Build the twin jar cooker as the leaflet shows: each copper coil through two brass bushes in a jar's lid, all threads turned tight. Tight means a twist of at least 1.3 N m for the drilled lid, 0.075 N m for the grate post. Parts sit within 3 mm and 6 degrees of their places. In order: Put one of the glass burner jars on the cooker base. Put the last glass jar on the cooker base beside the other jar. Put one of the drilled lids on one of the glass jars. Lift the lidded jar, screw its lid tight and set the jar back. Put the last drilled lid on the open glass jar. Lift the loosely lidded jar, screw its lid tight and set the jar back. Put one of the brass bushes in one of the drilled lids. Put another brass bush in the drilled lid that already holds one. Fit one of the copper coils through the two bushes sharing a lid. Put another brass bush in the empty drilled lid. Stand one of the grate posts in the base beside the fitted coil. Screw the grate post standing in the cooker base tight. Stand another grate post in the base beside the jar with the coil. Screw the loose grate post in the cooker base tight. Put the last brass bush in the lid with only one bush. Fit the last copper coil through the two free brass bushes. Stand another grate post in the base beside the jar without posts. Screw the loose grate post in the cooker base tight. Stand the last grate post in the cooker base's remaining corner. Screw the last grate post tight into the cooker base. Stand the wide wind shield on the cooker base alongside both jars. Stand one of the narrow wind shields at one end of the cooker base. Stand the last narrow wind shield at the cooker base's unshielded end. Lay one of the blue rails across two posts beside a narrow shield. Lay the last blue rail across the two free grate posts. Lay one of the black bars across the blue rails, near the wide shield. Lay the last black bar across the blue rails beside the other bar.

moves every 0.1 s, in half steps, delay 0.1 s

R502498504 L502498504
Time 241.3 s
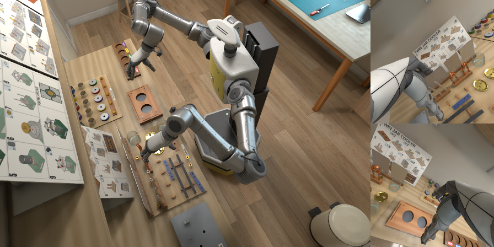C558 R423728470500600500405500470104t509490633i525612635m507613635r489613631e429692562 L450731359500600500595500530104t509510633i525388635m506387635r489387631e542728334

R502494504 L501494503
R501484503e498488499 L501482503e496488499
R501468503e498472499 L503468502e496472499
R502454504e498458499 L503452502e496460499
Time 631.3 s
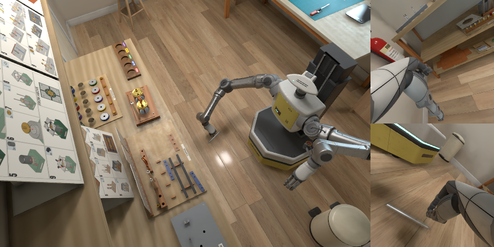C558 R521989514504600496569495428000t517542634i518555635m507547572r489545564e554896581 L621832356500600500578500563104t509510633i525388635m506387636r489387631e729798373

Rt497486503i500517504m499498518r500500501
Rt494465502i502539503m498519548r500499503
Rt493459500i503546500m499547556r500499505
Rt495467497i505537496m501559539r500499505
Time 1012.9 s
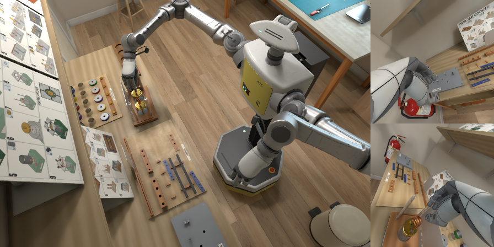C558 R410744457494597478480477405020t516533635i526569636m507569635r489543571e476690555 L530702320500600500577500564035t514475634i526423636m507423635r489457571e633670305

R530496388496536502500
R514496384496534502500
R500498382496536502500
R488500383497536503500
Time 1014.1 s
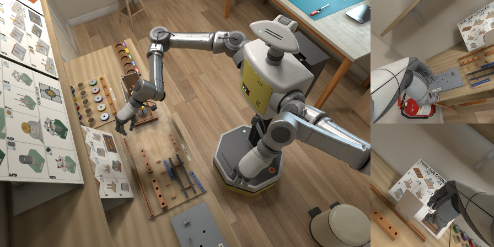C558 R406744388479597486420475445020t516533635i526569636m507569635r489543571e448706494 L530702320500600500577500564035t514475634i526423636m507423635r489457571e633670305

R486518407499528501500e505520374
R491530444497518503500e506526420
R497538479
R500528503500502503500
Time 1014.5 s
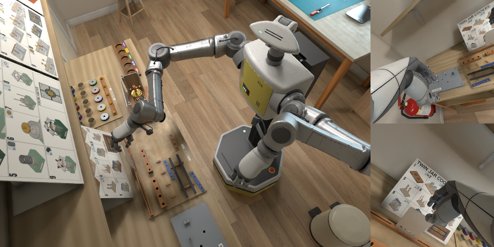C558 R403748372478597490412475459020t516533635i526569636m507569635r489543571e449708478 L530702319500600500577500564035t514475634i526423636m507423635r489457571e633670305

R502512504
hold
hold
R497510500499504499500
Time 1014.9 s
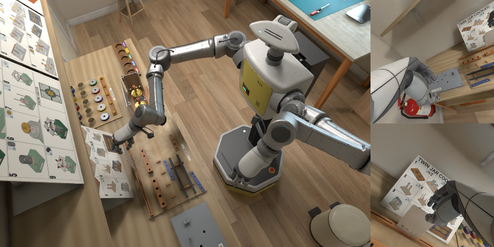C558 R403751372477597490412475459020t516533635i526569636m507569635r489543571e449711477 L530702320500600500577500564035t514475634i526423636m507423635r489457571e633670305

R492522501498506496500
R493532502
R497532503
R502532504
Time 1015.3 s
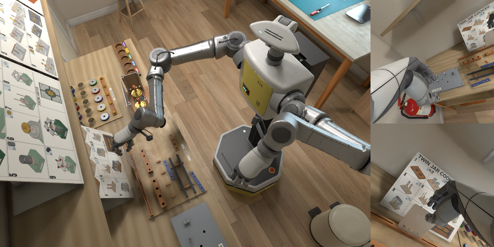C558 R402756372478597490411476462020t516533635i526569636m507569635r489543571e449715476 L530702319500600500577500564035t514475634i526423636m507423635r489457571e633670305

R503526503
R503516503
hold
R500498503
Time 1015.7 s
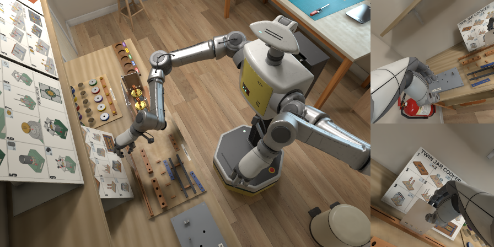C558 R402761372478597490411476462020t516533635i526569636m507569635r489543571e450717476 L530702320500600500577500564035t514475634i526423636m507423635r489457571e633670305

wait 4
R499498504
hold
hold
hold
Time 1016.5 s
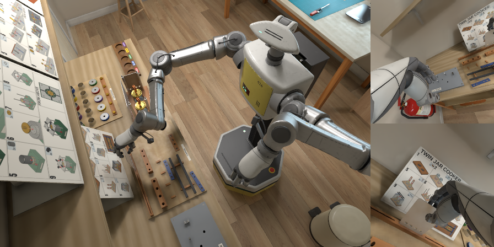C558 R402761372478597490411476462020t516533635i526569636m507569635r489543571e450717476 L530702320500600500577500564035t514475634i526423636m507423635r489457571e633670305

Rt501504500i500496500m500496500
Rt501506500i500494500m500495500
Rt501506500i500494500m500495500
Rt501505500i500494500m500495500
Rt501505500i500494500m500495500
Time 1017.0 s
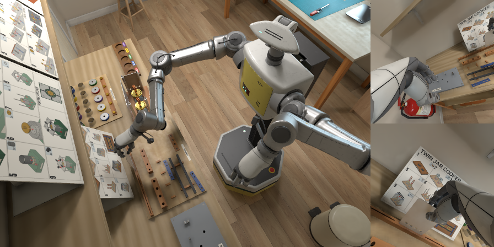C558 R402761372478597490411476462009t516538635i526563636m507564636r489543571e450717476 L530702320500600500577500564035t514475634i526423636m507423635r489457571e633670305

Rt501505500i500494500m500494500
Rt501505500i500495500m500494500
Rt500503499i499497499m500499499
R502498504t501507497i499496498m500498498r500500498
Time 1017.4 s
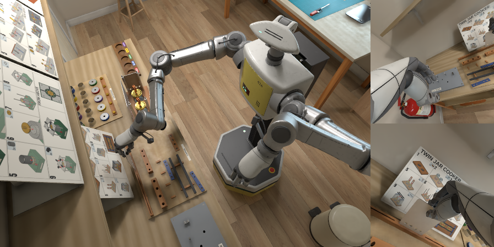C558 R402761372478597490411476462000t517542635i526558637m507558636r489543571e450717476 L530702320500600500577500564035t514475634i526423636m507423635r489457571e633670305

Rt501512495i498494497m500497497r500500497
Rt502514495i499497498m500497498r500500497
Rt501513496i499498498r500500497
Rt501513496i500498498r500500497
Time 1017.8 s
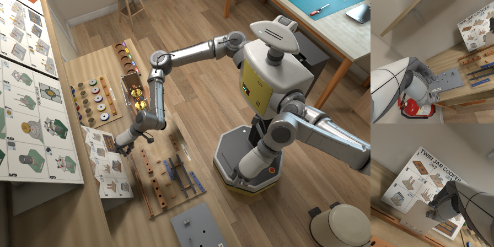C558 R402761372478597490411476462000t517541635i525555636m507556634r489543568e450717476 L530702320500600500577500564035t514475634i526423636m507423635r489457571e633670305

Rt501513496i500498498r500500497
hold
Rt501504499i500502501m500502500r500501498
Rm500503500
Rr500500499
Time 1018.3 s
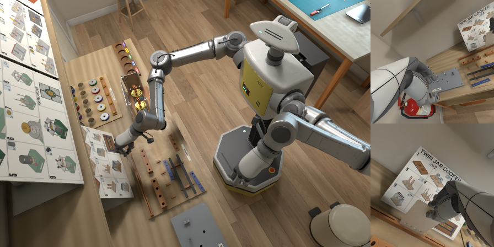C558 R402761372478597490411476462000t517541635i525556636m507557634r489544564e450717476 L530702320500600500577500564035t514475634i526423636m507423635r489457571e633670305

Rt501503499i500499500
Rm500499500
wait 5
R500484503
R500472503e498478496
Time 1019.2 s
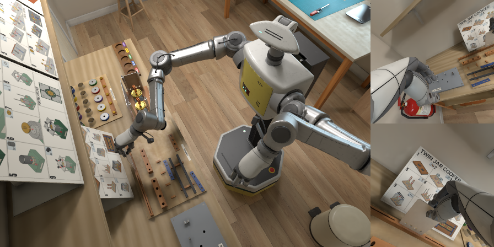C558 R402761372478597490411476462000t517541634i526557637m507558634r489544563e449717476 L530702320500600500577500564035t514475634i526423636m507423635r489457571e633670305

R503464503
R503464503
R500464503
R500470503
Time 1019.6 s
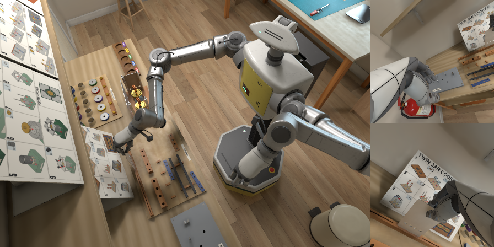C558 R402755372478597490411476462000t517541634i526557637m507558634r489544563e449712476 L530702320500600500577500564035t514475634i526423636m507423635r489457571e633670305

R502482504m500499500
Ri500499500m500498499
Ri499500500m500497499
Rt501503499m500496498
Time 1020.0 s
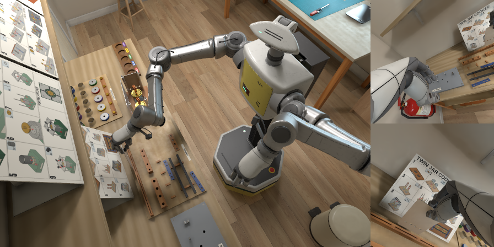C558 R402752372478597490411476462000t517541634i526557637m507558634r489544563e449711476 L530702320500600500577500564035t514475634i526423636m507423635r489457571e633670305

R503494505500502500500i500501500
R507484522500510500500
R512472540500520500500
R516466554500532500500
